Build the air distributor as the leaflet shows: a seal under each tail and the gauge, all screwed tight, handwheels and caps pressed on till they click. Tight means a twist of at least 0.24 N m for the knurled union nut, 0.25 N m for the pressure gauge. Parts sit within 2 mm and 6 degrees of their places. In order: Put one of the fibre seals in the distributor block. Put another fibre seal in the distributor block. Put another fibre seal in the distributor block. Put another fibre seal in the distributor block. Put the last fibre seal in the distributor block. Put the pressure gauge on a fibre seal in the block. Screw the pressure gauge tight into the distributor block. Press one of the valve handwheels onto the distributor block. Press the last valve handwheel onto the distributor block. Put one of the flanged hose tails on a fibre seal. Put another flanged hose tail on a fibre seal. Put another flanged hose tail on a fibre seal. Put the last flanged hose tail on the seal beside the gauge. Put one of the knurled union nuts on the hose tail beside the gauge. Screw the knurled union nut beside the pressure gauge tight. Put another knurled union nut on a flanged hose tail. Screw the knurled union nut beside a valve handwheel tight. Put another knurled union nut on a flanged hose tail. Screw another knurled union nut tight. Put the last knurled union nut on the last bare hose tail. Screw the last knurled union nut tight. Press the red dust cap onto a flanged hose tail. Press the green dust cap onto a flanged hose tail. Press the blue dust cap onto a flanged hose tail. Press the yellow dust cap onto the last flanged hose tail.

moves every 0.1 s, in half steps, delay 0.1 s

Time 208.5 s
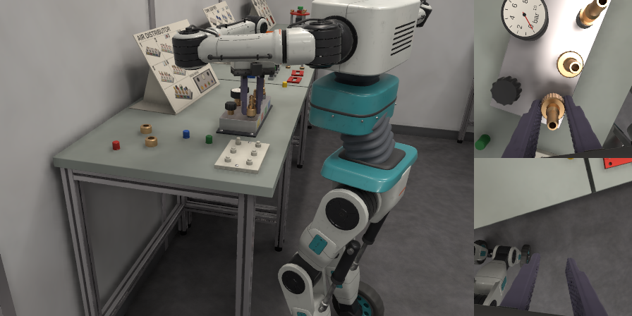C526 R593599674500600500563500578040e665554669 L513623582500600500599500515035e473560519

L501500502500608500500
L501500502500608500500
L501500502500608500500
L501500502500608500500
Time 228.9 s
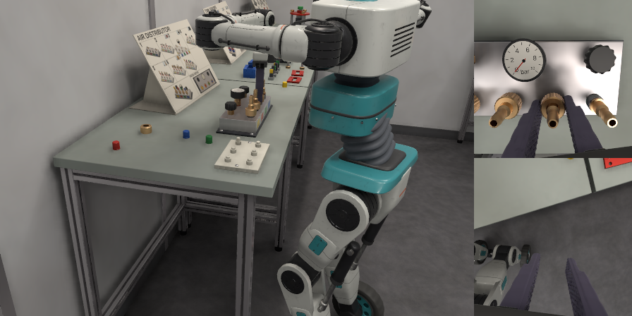C526 R593599674500600500563500578040e665554669 L521622614500600500519500598035e483555549

L499500502500602500500
L499500502500602500500e501496502
L499500502500602500500
L499500502500602500500
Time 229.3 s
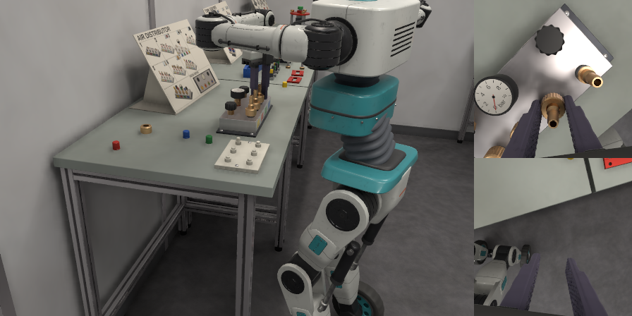C526 R593598674500600500563500578040e665554669 L521622614500600500583500556035e484555549

L501500502500602500500
L501500502500602500500e501496502
L501500502500602500500
L501500502500602500500
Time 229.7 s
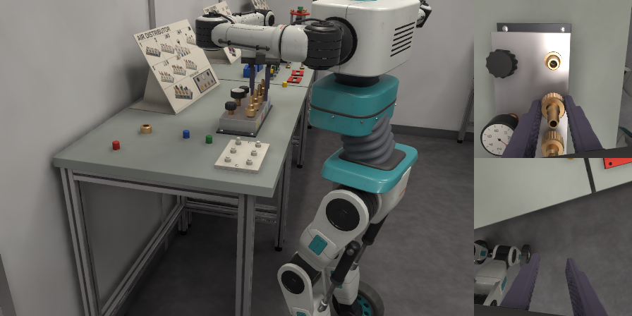C526 R593599674500600500563500578040e665554669 L521622614500600499596500473035e484555549

L501500502500602500500
L501500502500602500500e500498500
L501500502500602500500
L501500502500602500500
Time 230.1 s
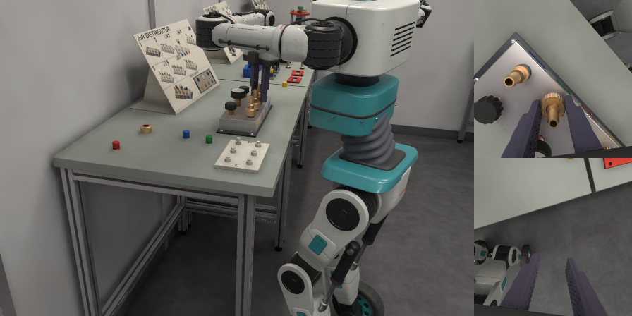C526 R593599674500600500563500578040e665554669 L521622614499600499550500413035e484555549

L501500502500604500500e499494502
L501500502501604498500
L502500501501602498500
L502500501500602500500
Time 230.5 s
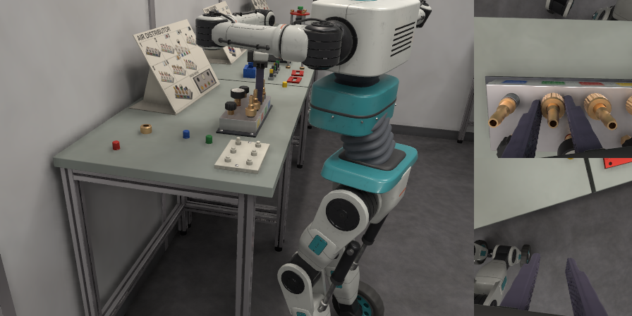C526 R593599674500600500563500578040e665554669 L521622614500600500484500401035e484554549

L502500501500602500500
L502500501500602500500e499494502
L502500501500602500500
L502500501500602500500
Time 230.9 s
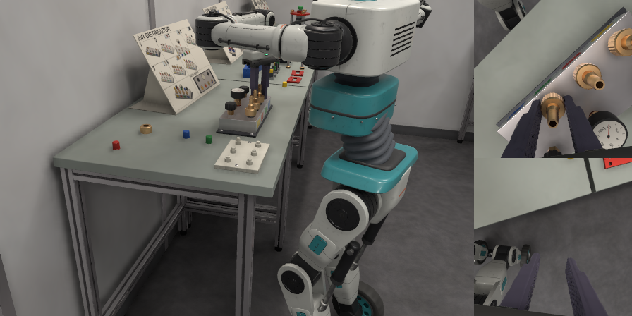C526 R593599674500600500563500578040e665554669 L521622614499600501414500449035e483554549

L502500501500602500500
L502500501500600500500
L502500501500568500500
L502500501500526500500
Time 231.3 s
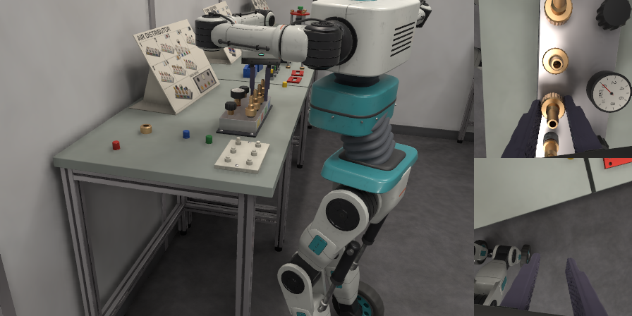C526 R593599674500600500563500578040e665554669 L521622614500600501401500511035e483555549

hold
hold
L500500500500500500514
L500500500500500500512
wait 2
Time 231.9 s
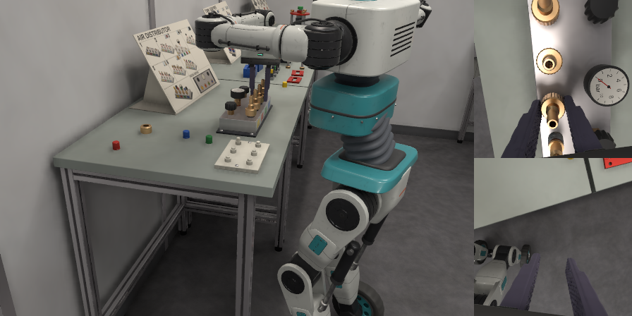C526 R593599674500600500563500578040e665554669 L521622614500600501401500516040e483555549

hold
L500500500
L500500500500482500500
L500500500500440500500e499492502
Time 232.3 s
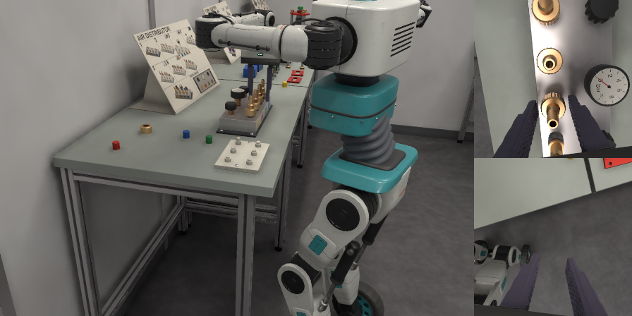C526 R593599674500600500563500578040e665554669 L521622614500600501401500514047e483555549

L500500500500406500500
L500500500500392500500
L500500500500390500500
L500500500500392500500e501498502
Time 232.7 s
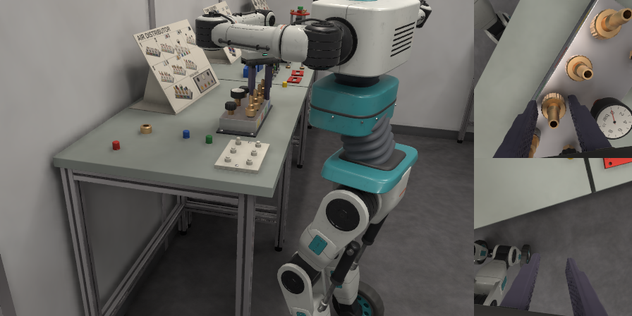C526 R593599674500600500563500578040e665554669 L521622614500600501415500447047e483555549

L500500500500392500500
L500500500500392500500
L500500500500392500500e501498502
L500500500500390500500
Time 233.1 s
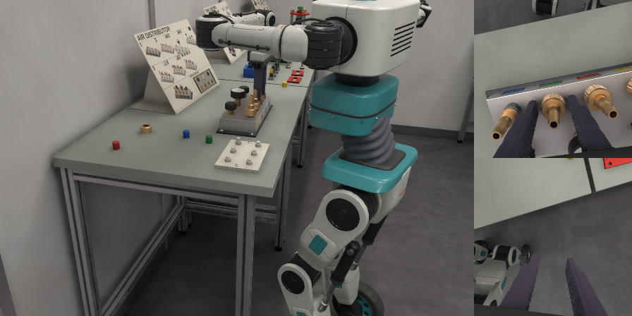C526 R593599674500600500563500578040e665554669 L521622614500600500481500402047e484555549

L500500500500390500500
L500500500500392500500e500502500
L500500500500392500500
L500500500500392500500e498494499
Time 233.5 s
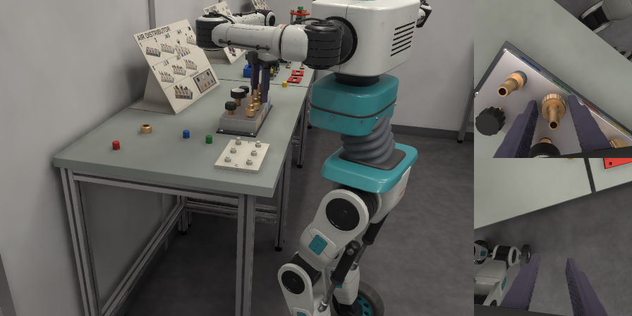C526 R593599674500600500563500578040e665554669 L521622615500600500560500420047e484555549

L500500500500392500500
L500500500500392500500
L500500500500390500500
L500500500500390500500
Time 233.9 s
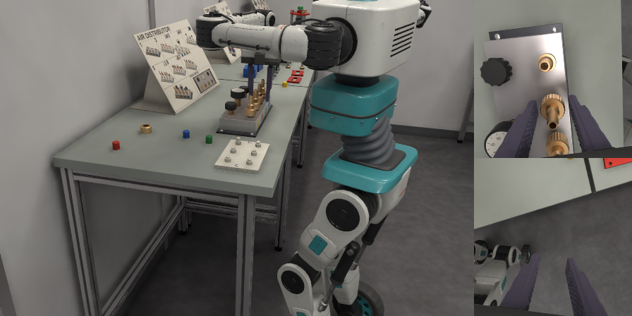C526 R593599674500600500563500578040e665554669 L521622614500600500599500490047e484555550

L500500500501392498500e497496497
L500500500501392498500
L500500500500392500500
L500500500500392500500
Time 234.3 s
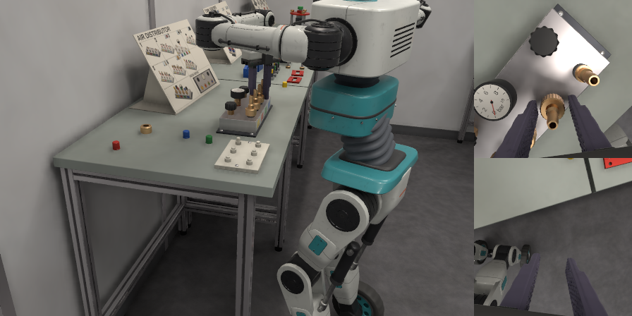C526 R593599674500600500563500578040e665555669 L521622615500600500567500574047e484555549

L500500500500392500500
L500500500500390500500e500498500
L500500500500390500500
L500500500500392500500
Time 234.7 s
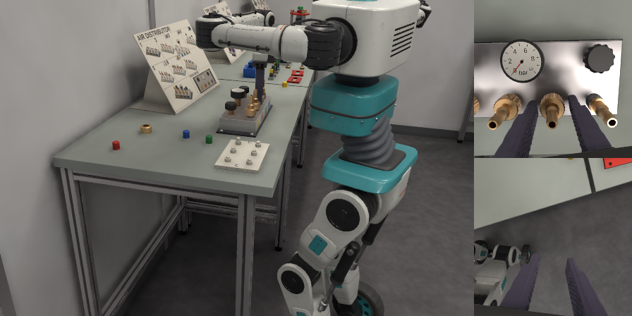C526 R593598674500600500563500578040e665554669 L521622615500600500501500600047e484555549

L500500500500410500500
L500500500500450500500
hold
hold
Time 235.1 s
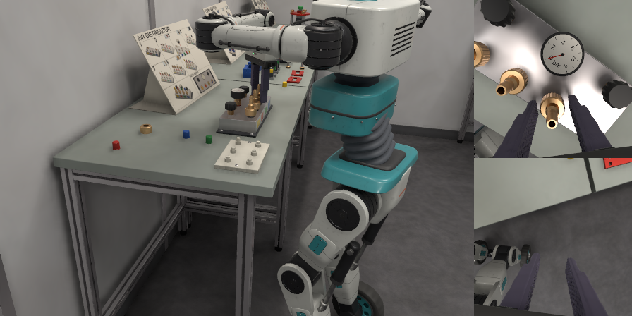C526 R593599674500600500563500578040e665554669 L521622615500600500450500587047e484556549

L500500500500502500475
hold
hold
hold
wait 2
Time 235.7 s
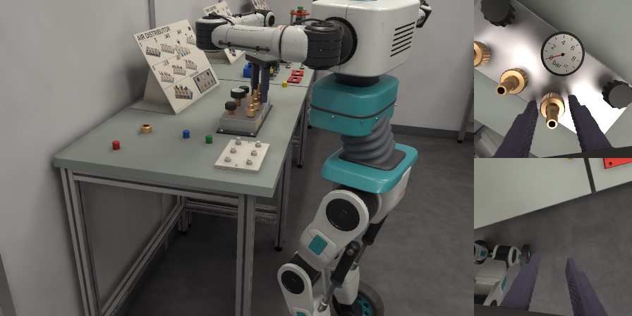C526 R593599674500600500563500578040e665554669 L521622615500600500451500587047e484556549

hold
hold
L500500500500516500500e500492500
L500500500500560500500
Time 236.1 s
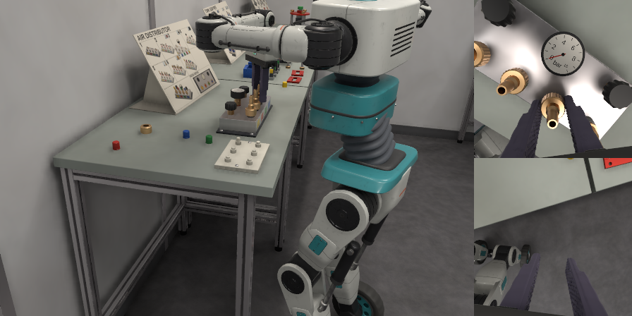C526 R593599674500600500563500578040e665554669 L521622614500600500451500587036e484556549

L500500500500596500500
L499500502500606500500
L499500502501608498500
L499500502501610498500e498492499
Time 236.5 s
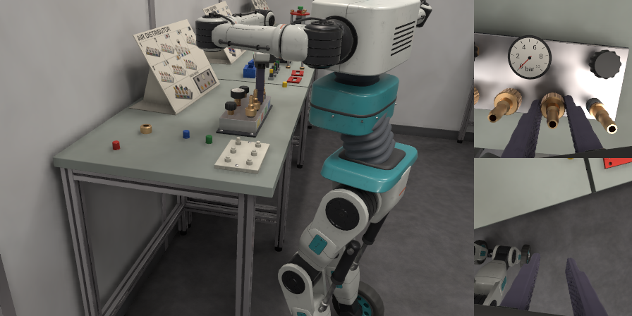C526 R593599674500600500563500578040e665554669 L521622614500600500510500600036e484556549

L499500502500608500500
L499500502500608500500
L499500502500610500500
L499500502502610501500
